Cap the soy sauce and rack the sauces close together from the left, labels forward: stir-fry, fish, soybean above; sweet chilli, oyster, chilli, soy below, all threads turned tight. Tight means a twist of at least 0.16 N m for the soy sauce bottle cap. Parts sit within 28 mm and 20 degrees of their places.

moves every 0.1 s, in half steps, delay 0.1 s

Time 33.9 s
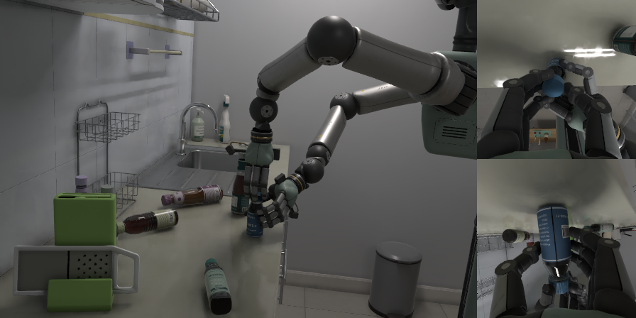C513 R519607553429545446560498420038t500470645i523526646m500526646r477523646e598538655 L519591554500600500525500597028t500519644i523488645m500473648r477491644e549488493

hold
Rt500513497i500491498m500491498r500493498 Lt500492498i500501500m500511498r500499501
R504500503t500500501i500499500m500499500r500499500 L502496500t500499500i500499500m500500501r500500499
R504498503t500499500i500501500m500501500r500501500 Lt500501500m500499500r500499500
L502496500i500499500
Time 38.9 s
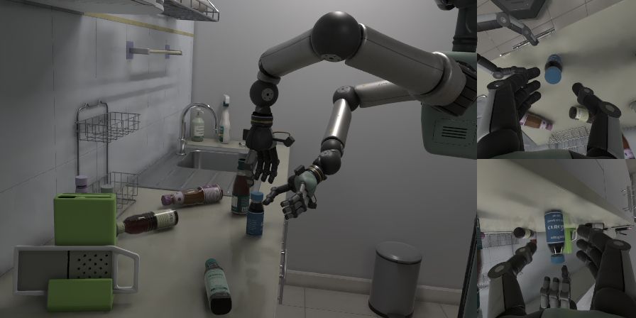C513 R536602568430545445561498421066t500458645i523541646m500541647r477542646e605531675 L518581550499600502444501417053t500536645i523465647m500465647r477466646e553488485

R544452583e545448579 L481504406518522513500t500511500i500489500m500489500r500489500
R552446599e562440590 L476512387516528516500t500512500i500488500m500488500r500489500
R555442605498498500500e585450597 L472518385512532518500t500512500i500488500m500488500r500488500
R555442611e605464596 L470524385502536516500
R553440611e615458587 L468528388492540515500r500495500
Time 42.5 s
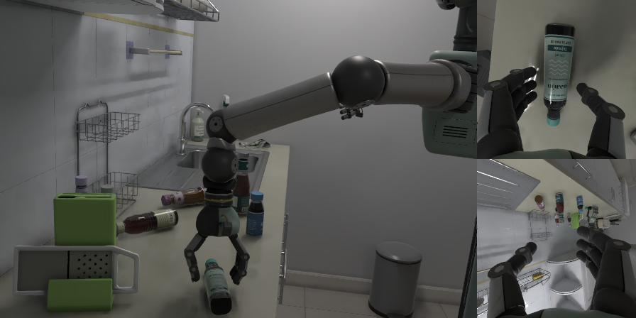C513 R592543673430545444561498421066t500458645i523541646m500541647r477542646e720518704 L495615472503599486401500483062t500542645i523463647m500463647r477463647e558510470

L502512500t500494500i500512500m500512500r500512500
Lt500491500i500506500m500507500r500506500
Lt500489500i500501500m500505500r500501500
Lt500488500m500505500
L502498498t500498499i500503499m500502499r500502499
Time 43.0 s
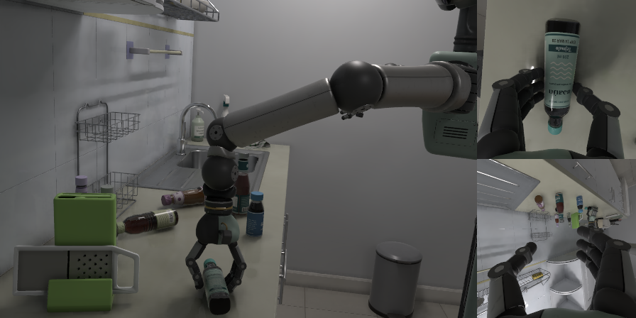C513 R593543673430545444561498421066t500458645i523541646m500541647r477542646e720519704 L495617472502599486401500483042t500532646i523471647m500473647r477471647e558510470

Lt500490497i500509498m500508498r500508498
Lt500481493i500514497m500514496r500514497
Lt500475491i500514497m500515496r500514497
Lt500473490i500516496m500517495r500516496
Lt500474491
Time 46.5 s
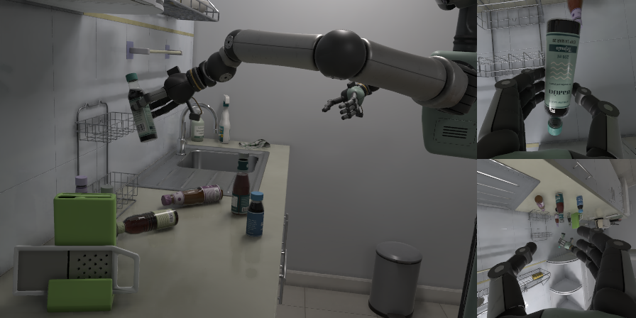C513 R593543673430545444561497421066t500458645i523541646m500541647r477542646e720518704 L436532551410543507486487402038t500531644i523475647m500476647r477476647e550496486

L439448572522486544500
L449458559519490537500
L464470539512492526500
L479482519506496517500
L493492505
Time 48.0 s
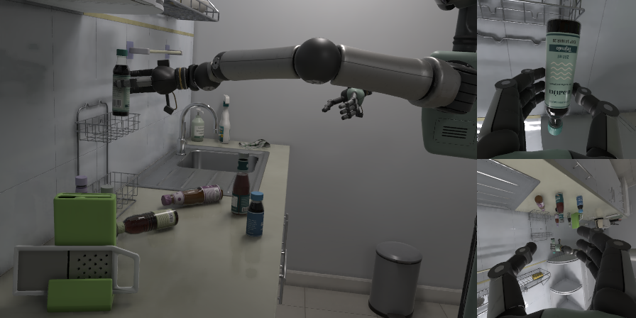C513 R593543673430545444561497421066t500458645i523541646m500541647r477542646e720518704 L423522565401514502498499400038t500531645i523475647m500476647r477476647e544499502

L473498502500500498500
L454500507501500496500
L440500509503500496500
L444512508503500496500
L455522504
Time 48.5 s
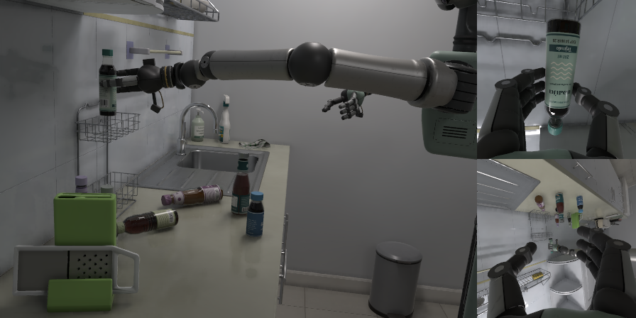C513 R593543673430545444561497421066t500458645i523541646m500541647r477542646e720518704 L410524567402517502498500400038t500531645i523475647m500476647r477476647e542503516

L476536499500500498500
L491546493
L501550490
L503546490
L503534494e499516518
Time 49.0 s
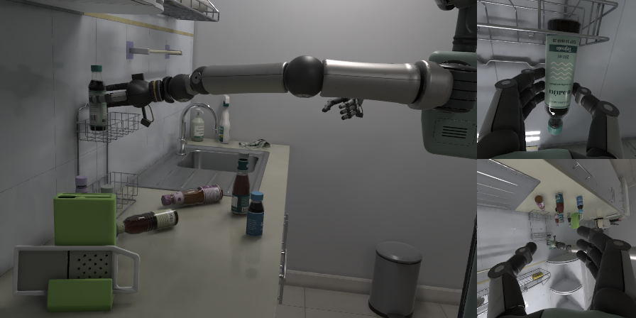C513 R593543673430545444561498421066t500458645i523541646m500541647r477542646e720519704 L406536567402518502498500400038t500531645i523475647m500476647r477476647e541510522

L505526497
L504510499
L505506497
L505500497
hold
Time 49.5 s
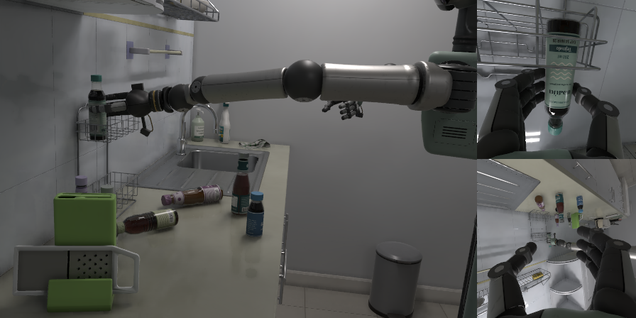C513 R593543673430545444561497421066t500458645i523541646m500541647r477542646e720519704 L406541567402518502498500400038t500531645i523475647m500476647r477476647e541512523

hold
hold
Lt500490498i500506498m500506498r500506498
Lt500499500i500500501m500501500r500501500
L503496496t500501500i500499500m500499500r500499500
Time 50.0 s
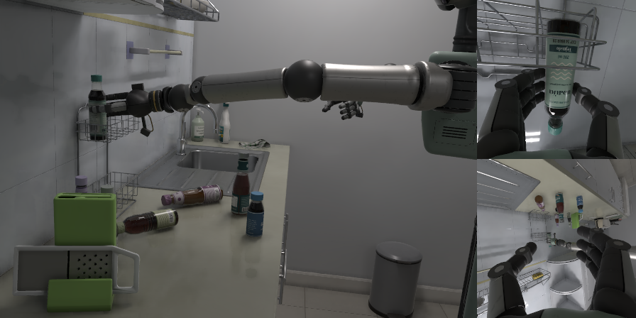C513 R593543673430545444561497421066t500458645i523541646m500541647r477542646e720519704 L406541567402518502498500400039t500532645i523475647m500475647r477475647e541512523

Li500499500
L503496496t500500499m500499500r500499500
L504494499t500500499i500499500m500499500r500499500
L510494497t500504500i500495500m500495500r500495500
L519496497t500509500i500488499m500489499r500488499
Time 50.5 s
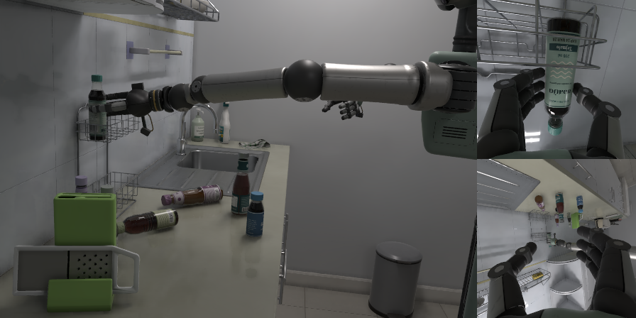C513 R593543673430545444561497421066t500458645i523541646m500541647r477542646e720519704 L406540567402518502498500400044t500535644i523473647m500473647r477473647e541511522

L533498495t500509501i500490500m500490500r500489500
L549498497t500505500r500493500
L559496495t500501500m500497500
L563496495t500498500i500499500
L551498497
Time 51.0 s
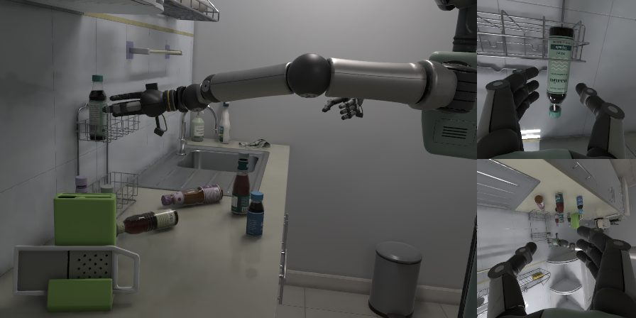C513 R593543673430545444561497421066t500458645i523541646m500541647r477542646e720519704 L419540566402518502498500400061t500541645i523463647m500463647r477463647e542507507

L535498499t500498500
L518498499
hold
hold
hold
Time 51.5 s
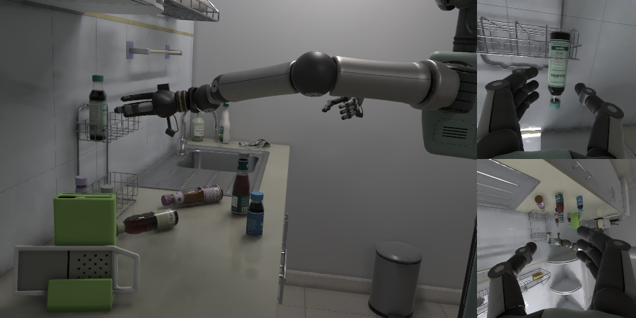C513 R593543673430545444561497421066t500458645i523541646m500541647r477542646e720519704 L423540566402518502498500400059t500540645i523463647m500463647r477463647e543507504

hold
hold
hold
L503498496
hold
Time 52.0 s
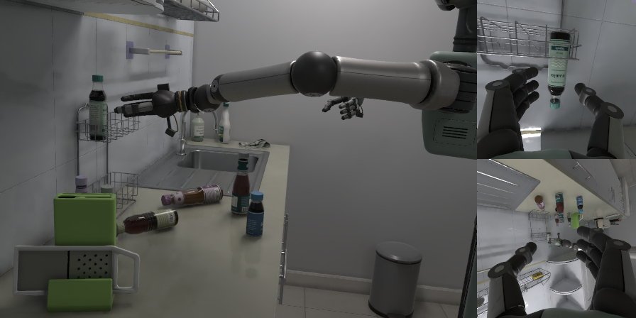C513 R593543673430545444561497421066t500458645i523541646m500541647r477542646e720519704 L423540566402518502498500400059t500540645i523463647m500463647r477463647e543507504

hold
hold
L520502491505506497500t500503500i500496500m500496500r500496500
L537510481507512491500t500507500i500493500m500493500r500492500
L558524462513518482500t500510500i500490500m500490500r500490500e524492419
L570540448518520470500t500512500i500489500m500489500r500488500e536494404
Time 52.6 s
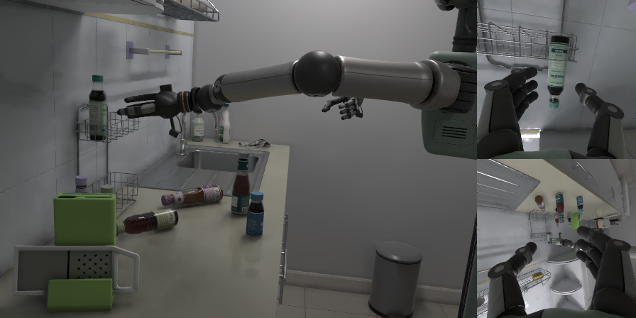C513 R593543673430545444561497421066t500458645i523541646m500541647r477542646e720519704 L429541564403522509492504400067t500543645i523458647m500458647r477458647e546506492

L566558437522512457500t500512500i500488500m500488500r500488500e534502420
L552570433526502445500t500511500i500489500m500489500r500489500e526504447
L537576439525492437500t500508500
L530578446524482433500
L533576454520476432500
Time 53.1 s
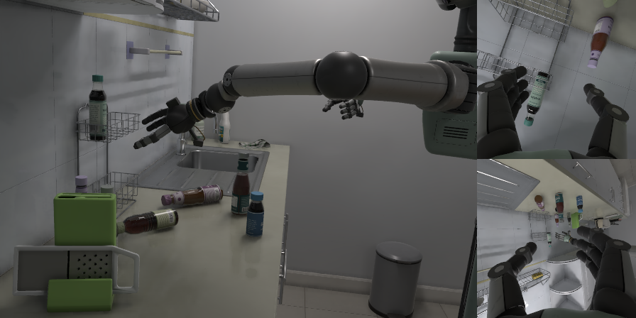C513 R593543673430545444561498421066t500458645i523541646m500541647r477542646e720518704 L443560548422559521497530405096t500557645i523443647m500444647r477443647e552506480

L538570459518472434500
L550566461514470433500
L562564463510470435500
L574566464503468436500
L582568464499468437500e475498577
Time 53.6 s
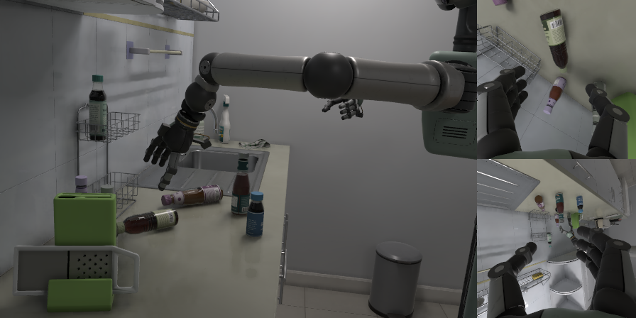C513 R593543673430545444561498421066t500458645i523541646m500541647r477542646e720518704 L457580537465592517542531415098t500559645i523443647m500443647r477443647e546507493

L584566462497468441500e476498579
L578556461493472450500e481506572
L563544469493480465500e490508555
L542528478493486477500e490508543
Re496502501 L522512487496492489500e496504528
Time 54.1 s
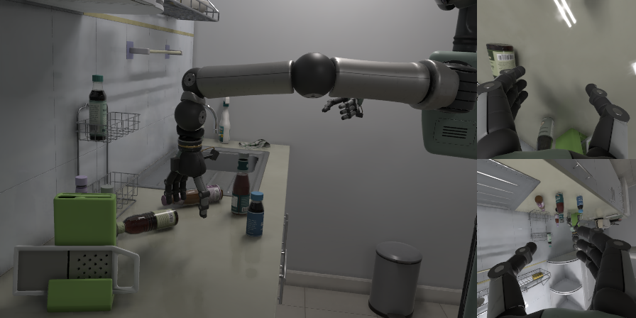C513 R593543673430545444561497421066t500458645i523541646m500541647r477542646e720519704 L476595529506599509570503428098t500559645i523443647m500443647r477443647e543508507

hold
L504498499
hold
hold
hold
hold
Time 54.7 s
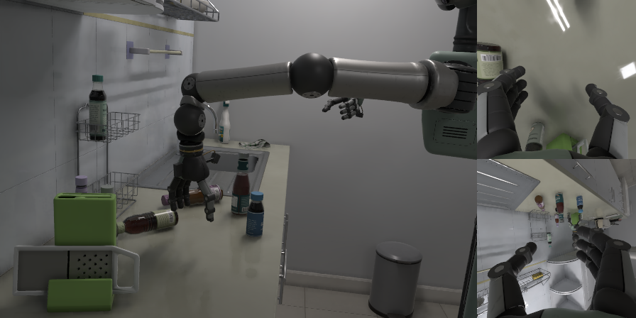C513 R593543673430545444561497421066t500458645i523541646m500541647r477542646e720519704 L478596528509599508571499430098t500559645i523443647m500443647r477443647e542508508

L504498501
hold
L504500499
hold
hold
B503501499
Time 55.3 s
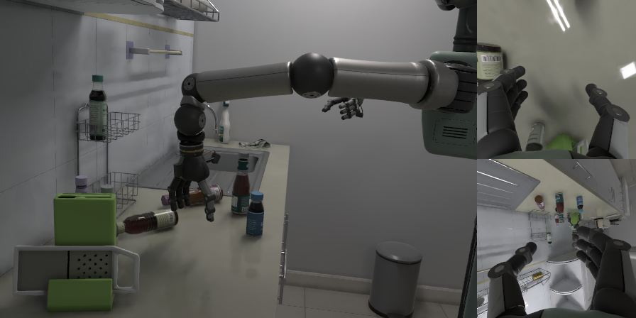C513 R593543673430545444561497421066t500458645i523541646m500541647r477542646e720519704 L478597528509599508571500430098t500559645i523443647m500443647r477443647e542508508

B512505495
B525511490
L496504499500500498500 B537515485
L490508499 B544518482
B546519481
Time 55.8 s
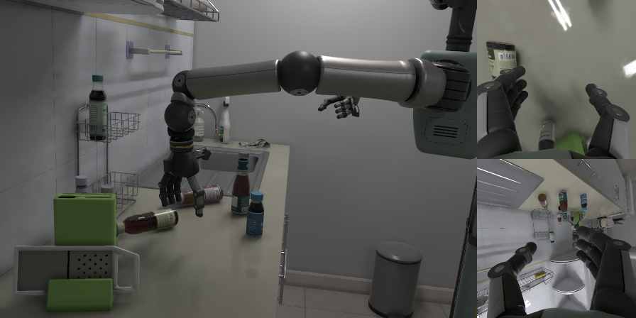C513 R584543676428545447559498419066t500458645i523541646m500541647r477542646e710519703 L465596535509599508569500427098t500559645i523443647m500443647r477443647e524508515

B545518482
B538515485
B528511489
B515506493
hold
